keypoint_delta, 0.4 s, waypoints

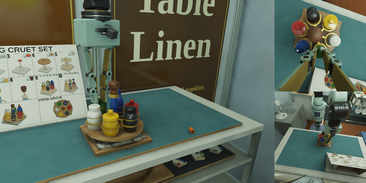R -119 241 674, 1 100 -3, -79 -1 -61, 22. Camera 381, 1 32 95, 100 -3 0

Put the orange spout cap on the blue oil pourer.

R502447514506498474512496482
